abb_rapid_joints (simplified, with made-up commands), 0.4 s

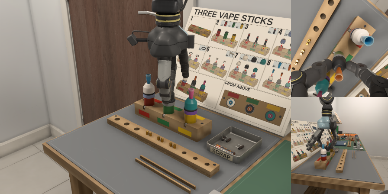R joints -9 36 12 107 -11 38 -10, 670 208 100, 0 1 -100, 79 62 1, 26, tips 0 -27 175, 30 113 167, 0 23 177, -30 116 164. Torso joints 498. Camera 145 -393 448, 54 73 -42, 79 -61 -3
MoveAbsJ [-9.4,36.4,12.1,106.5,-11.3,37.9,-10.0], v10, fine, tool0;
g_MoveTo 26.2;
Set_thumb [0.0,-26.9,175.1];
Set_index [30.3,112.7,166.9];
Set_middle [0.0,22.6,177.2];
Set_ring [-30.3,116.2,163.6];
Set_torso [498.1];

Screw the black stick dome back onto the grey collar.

MoveAbsJ [-19.0,35.8,-0.4,106.5,0.6,37.2,28.2], v150, fine, tool0;
g_MoveTo 11.1;
Set_thumb [0.0,-18.8,173.4];
Set_index [30.3,104.1,171.9];
Set_middle [0.0,10.5,173.3];
Set_ring [-30.3,103.4,172.1];
